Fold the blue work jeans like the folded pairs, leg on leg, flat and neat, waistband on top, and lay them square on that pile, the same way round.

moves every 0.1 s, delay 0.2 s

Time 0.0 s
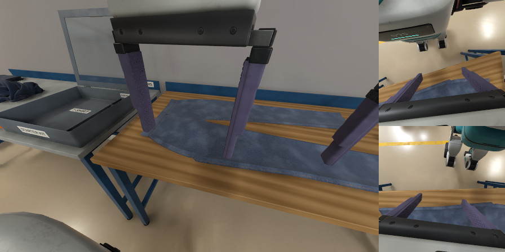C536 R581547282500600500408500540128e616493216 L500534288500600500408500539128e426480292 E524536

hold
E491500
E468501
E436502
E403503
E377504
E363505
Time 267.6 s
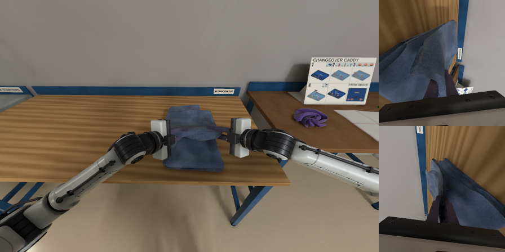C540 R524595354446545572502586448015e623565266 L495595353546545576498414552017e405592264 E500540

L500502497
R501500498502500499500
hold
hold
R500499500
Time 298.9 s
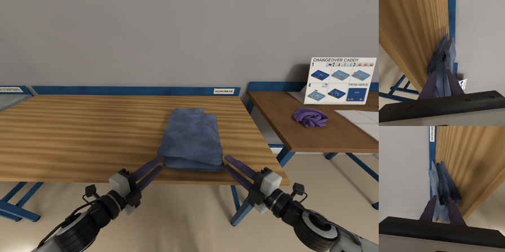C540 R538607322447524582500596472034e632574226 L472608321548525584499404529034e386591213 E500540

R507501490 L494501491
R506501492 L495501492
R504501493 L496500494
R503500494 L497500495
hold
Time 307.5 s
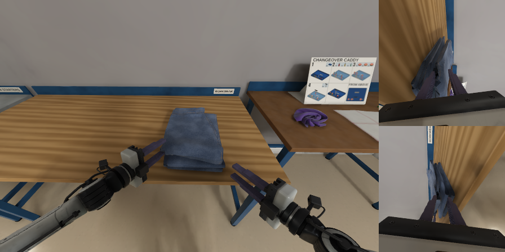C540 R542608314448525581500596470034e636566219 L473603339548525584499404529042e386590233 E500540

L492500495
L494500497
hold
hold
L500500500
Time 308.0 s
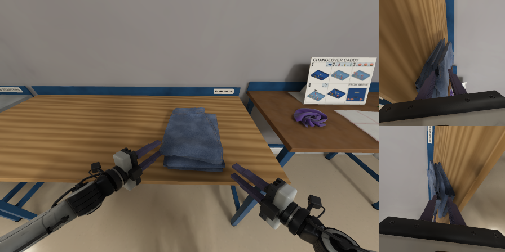C540 R542608314448525581500596470034e636566219 L469603337548525584499404529042e382587229 E500540

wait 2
R502499501499500499500 L498500498
R504498502498500498500 L497499496
R504497502497500499500 L496498495
R504496502497501499500 L496498495
R504496503497501498500 L496498495
R504496503497500498500 L496497495
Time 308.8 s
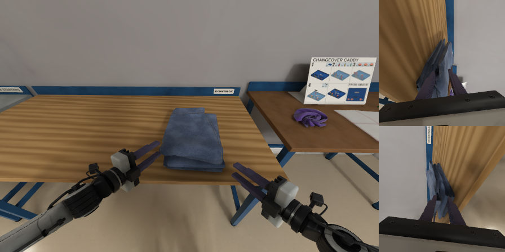C540 R544607315448528581502595468034e637562221 L468603336547525584499404529042e381586227 E500540

R505495504497500498500 L495496495
R505495505496500498500 L495497495
R505495505496501498500 L495496496
R505494506495501498500 L496494497500501500503
R505493507495501497500 L496493499499502504500
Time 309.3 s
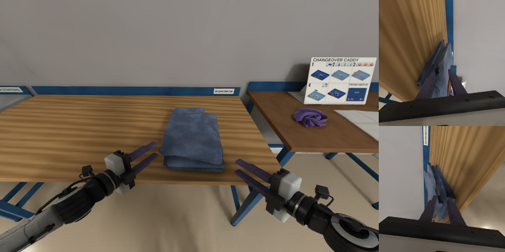C540 R546604317450535579505592462034e639554226 L466601333547525584499404529042e379583225 E500540

R504493507494501497503 L496491501498504508506
R504493508493501497500 L497489501497506510500
R505493510493501496506 L497486502497507512504
R504493512491501495500 L496483503497507513500
R501492514489501495505 L496481504497507513504
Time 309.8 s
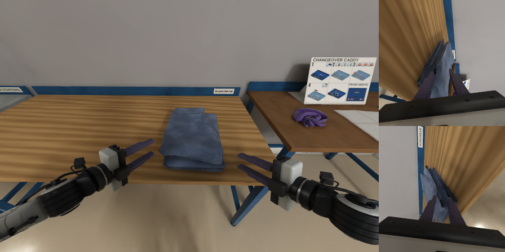C540 R549601321454546576509587452034e640548230 L464597332549532581510406532048e372571230 E500540

R498492515488501494500 L496481505497508514500
R495492516487501494505 L497483506497509515505
R493492518487501494500 L499487506496509515500
R491492518487501493506 L501491505496509515500
R490493517487502493500 L501495506496509516500
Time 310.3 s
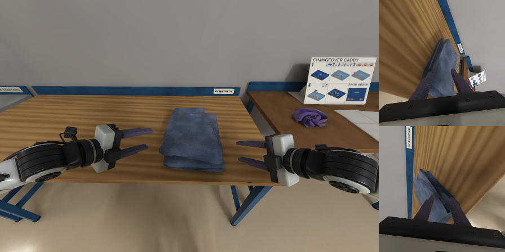C540 R549596329461565565517575436050e636560242 L461587335549550571539414533061e369556240 E500540

R489494516487502493504 L500498506496510516505
R489496512487502493500 L501499507497510516500
R489497508487502493504 L500500508497509516503
R489499505488501494500 L500500509497508516500
R489500504489501494503 L500500510497508515500
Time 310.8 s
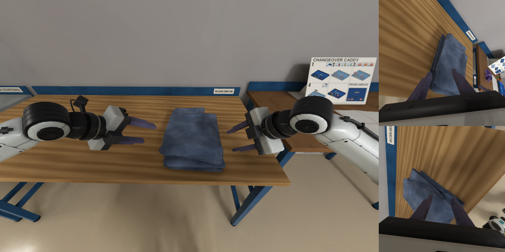C540 R543592338472583547524554419060e619568270 L461584338543569558568433530066e374556255 E500540

R488500503490502494500 L500500510497508515500
R487500503491502495503 L500500510497507514504
R488500502491501495500e479486520 L500500510497507513500
R489500502491501495500e482481518 L500500510497507513500
R488499502492501496500e483481516 L500500510498506512500
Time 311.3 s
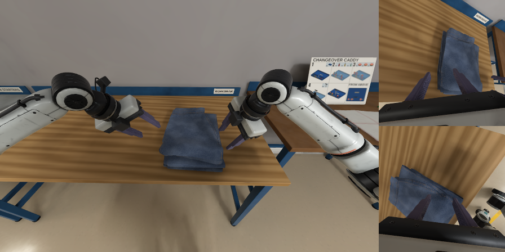C540 R536592340483594529527533409070e604564286 L461584343529583547588458521073e384553271 E500540

R489500502493501496505e482485514 L500500509498506511503
R490500502493501497500e483487512 L500500509498505509500
R490500501494500497500e485487510 L500500509498505508500
R491500501495500497500e486490508 L500500508498504508500
R492500501495501498503e487490507 L501499507499504508503
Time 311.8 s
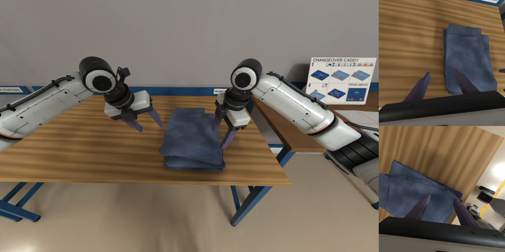C540 R530592341492599514527516405075e594555294 L461585348515591540597479511076e393549281 E500540

R492500500495501498500e489488506 L501500506499504507500
R493499500496500498500e490490505 L500500506499503506500
R493499500497500498500e489492505 L500500505499502505500
R494500501497500498500e492492503 L500500505499502505500
R495500500497500498500e492492503 L500500505500503504500
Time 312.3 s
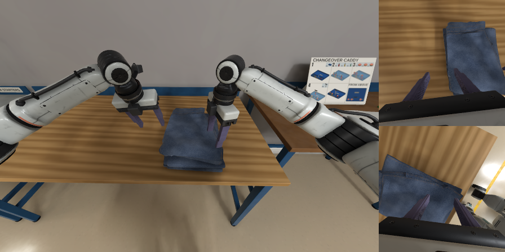C540 R525592341497600505527505404078e586549298 L461585352505593536600493504079e400546287 E500540

R495500500498501499500e493492503 L500501504500503504500
L500501502
R500500501500500500500
hold
hold
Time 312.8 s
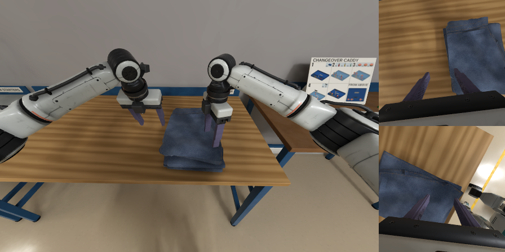C540 R523592341500600500526500404078e582545300 L461585354500594534600500500079e404544289 E500540

hold
R500500499
R500500498 B502500500
R500500497 B504500500
R500500496 L500500501 B505500500
R500500494 B506500500
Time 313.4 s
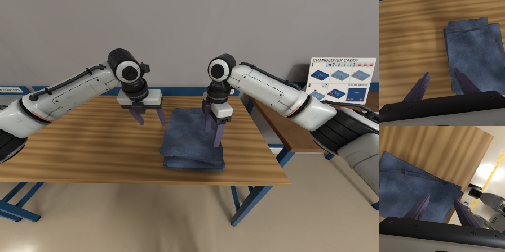C540 R523592341500600500527500404078e582545300 L461585355500594535600500500079e403544289 E500540

R500500492 B507500500
R500500491 B508500500
R500500490499500500500 B509500500
R500500489 B511500500
R500501489 B512500500
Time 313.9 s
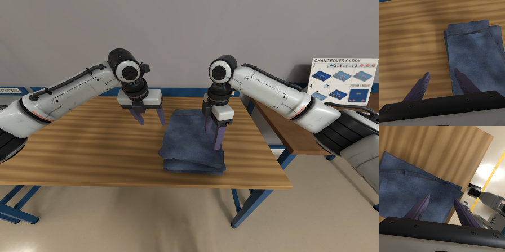C540 R523592337500600501527501404078e584546299 L461585355500594534600500500079e403544289 E500540

R500501488 B513500500
R500500486 B513500500
R500499486 B514500500
R500500485 B515500500
R500500485 B515500500
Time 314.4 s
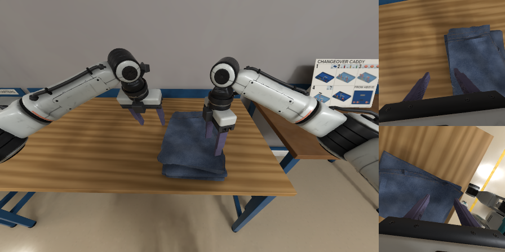C540 R523592330500600500527500404078e587547298 L461585355500594534600500500079e403544289 E500540

R500500484 B516500500
R499500483 B516500501
R500501484 B517500501
R500500484 B517500500
R500500483 B517500500
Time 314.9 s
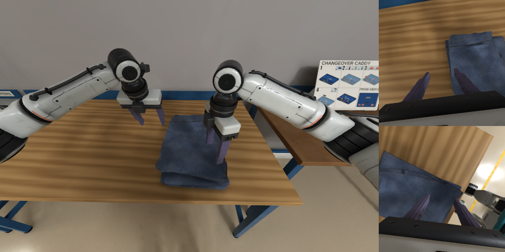C540 R523592322500600500527500404078e590549297 L461585355500594534600500500079e403544289 E500540

R500500483 B516500500
R500500484 B516500500
R500500484 B516500500
R500500484 B516500500
R500500485e503498499 B515500500
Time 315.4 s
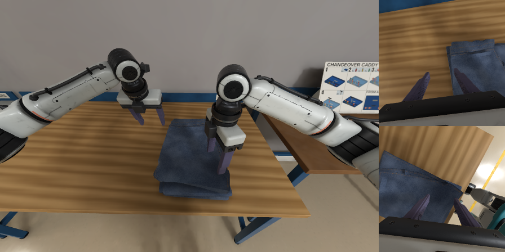C540 R523592313500600500527500404078e592550296 L461585355500594534600500500079e404544289 E500540

R500500486 B514500500
R500500486 B514500500
R500500487 B513500500
R500500488 B512500500
R500500489 B511500500
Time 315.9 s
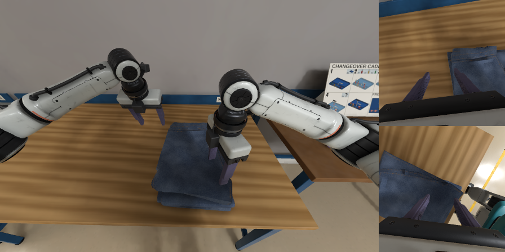C540 R523592304500600500527500404078e593550295 L461585355500594534600500500079e404544289 E500540

R500500490 B510500500
R500500491 B509500500
R500500492 B508500500
R500500494 B506500500
R500500495 B505500500
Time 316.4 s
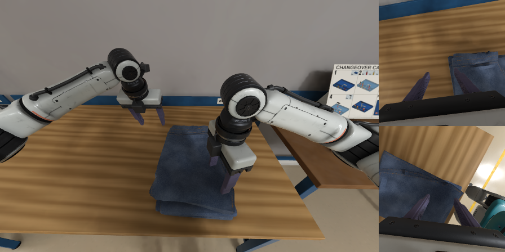C540 R523592299500600500527500404078e594551295 L461585355500594534600500500079e404544289 E500540

R500500496 B504500500
R500500498
R500500499 B501500500
hold
hold
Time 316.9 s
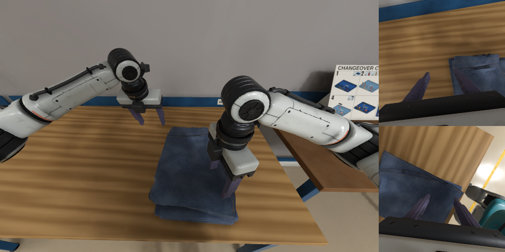C540 R523592296500600500527500404078e594551295 L461585355500594534600500500079e404544289 E500540

L507500500499500500500
Re502493500 L514500500
L520501500498500500500
Re502491500 L522501500498500500500
R500501500e503490500 L526502500498500500500
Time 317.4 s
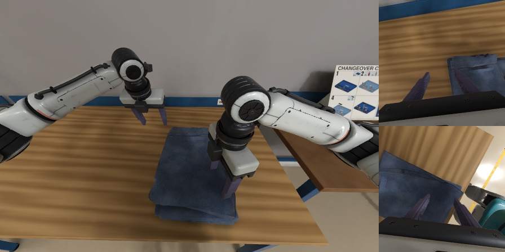C540 R523592296500600500527500404078e594550295 L464585355500594534600500500079e406544291 E500540

R499501501e502491500 L529503500497500500500
R500502501e504493499 L533504500496500500500
R500503500e503493499 L535505499496500500500
R500504500e504494499 L535508499496500500500
R499504501e504494499 L534509499495500500500
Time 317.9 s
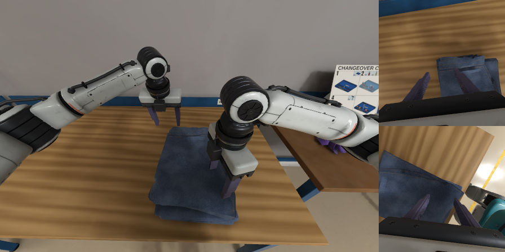C540 R523593296500600500527500404078e596545295 L479586355500596528600500500079e419543296 E500540

R500505501500501500500e503494499 L531510499495500500500
R500506500e503496499 L527512499496500500491
R500507500e503500499 L521514499497500499500
R499508500 L516515499
R499510499 L511517500
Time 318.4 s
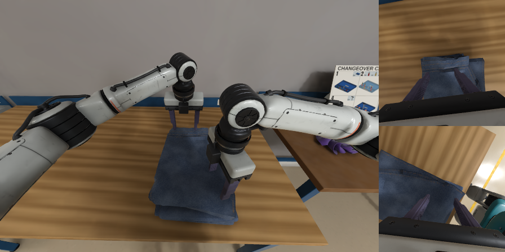C540 R523596296500600500526500403078e597543294 L497592355499598519600501501079e438543300 E500540

R500510500 L507517501500501500500
R500510500 L503514501
R500510500 L501511501500500500500
R500509500 L500509500
R500507500 L500507500
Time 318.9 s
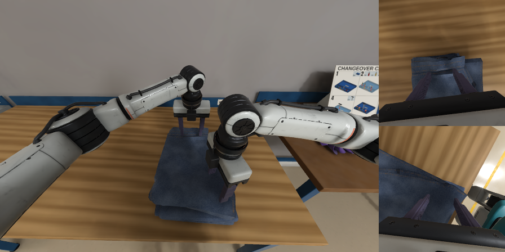C540 R523601296500600500526500403078e597545294 L502600355500598517600500500070e442547300 E500540

R500506500 L499506501
R500505500 L499505501
hold
R500501500
hold
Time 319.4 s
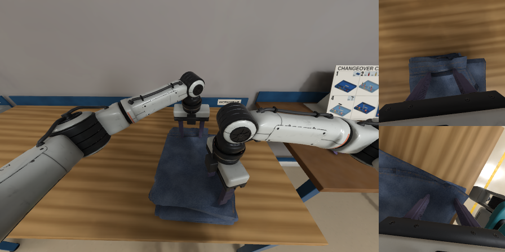C540 R523605296500600500526500403078e597547294 L502604355500598517600500500070e442549299 E500540

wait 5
R500501500 L500501500
R500502500
R500503500 L500502500
R500504500
R500504500 L500502501
R500503500500500500503
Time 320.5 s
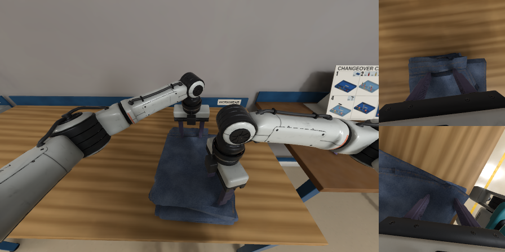C540 R523606296500600500526500403078e597547294 L502605355500598517600500500070e442549299 E500540

R500503500500500500503
R501502500500500500503 L500501500
R501502500501500500503 L500502500
R500503500501500500497
R500503500500500500500
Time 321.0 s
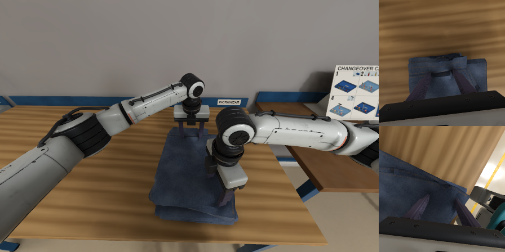C540 R523607296500600500526500403081e598548294 L502605355500598517600500500070e443549299 E500540

hold
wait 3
R501502500500500500503
hold
hold
R500502500500500500497 L500501500
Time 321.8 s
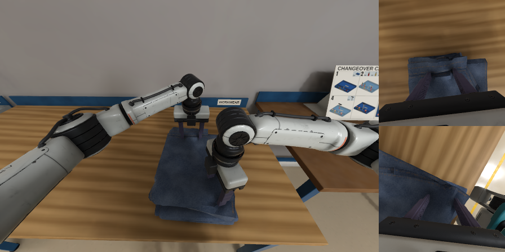C540 R523607296500600500526500403078e598548294 L502606355500598517600500500070e442549299 E500540

R500503500
L500502501
R501503500
hold
L500502500
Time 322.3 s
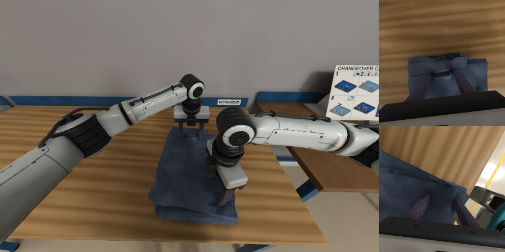C540 R523607296500600499526500403078e598548294 L502606355500598517600500500070e442550299 E500540

R500504500
R500504500501500500503
R501503501 L500501501
R501503501500499500500 L499502501
R501503501 L499502501500499500500
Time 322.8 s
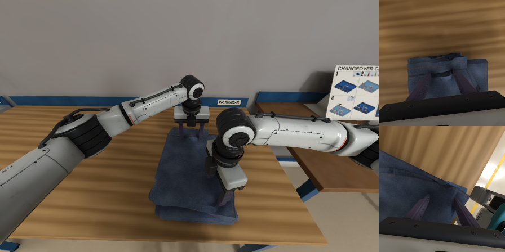C540 R523607296500600500526500403078e598549294 L502606355500598517600500500070e443550299 E500540

R502503501500499500497
L498502501500498500500
R502503501501498500500 L497502501
R503504502501497499500 L497501500500498501500
R503504502 L497501500500497501500
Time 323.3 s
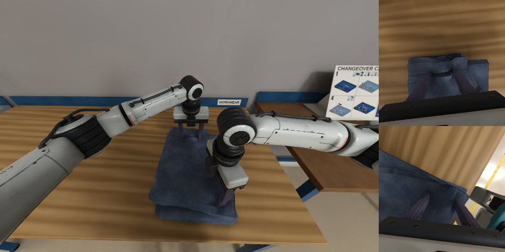C540 R523607297499600500527500404078e598549293 L502607356500598517600500502070e442550299 E500540

R503503502500498500500 L497502501
R504503502500497500500 L496503501500498500500
R503503502500497500500 L496502500500497500500
R503503502500498499503 L496502500
R503502502500498499500 L497503501500498500500
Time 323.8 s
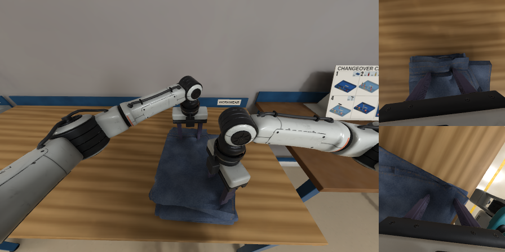C540 R524608298499600500532500405078e599548293 L500607356499598518600500506070e441550299 E500540

R502502502 L498502501
R502503502500499500500 L498502500500498501500
R502503502500499500500
L499503501
R502502501501500499497
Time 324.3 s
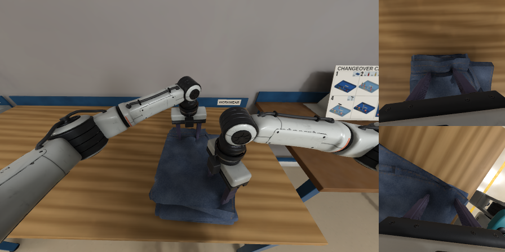C540 R525608298499600500535500406081e600549293 L499607355499598518600500509070e440551299 E500540

hold
hold
R501502501499500500509
hold
hold
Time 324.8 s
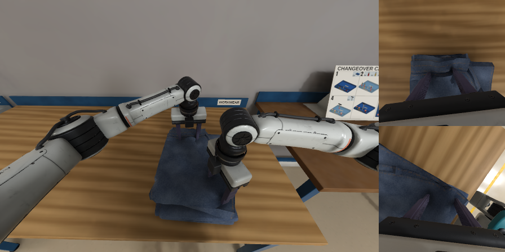C540 R525608298500600500535500406081e600549293 L499608356499598518600500509070e440551299 E500540

hold
R501502501500500499500
hold
hold
hold
hold
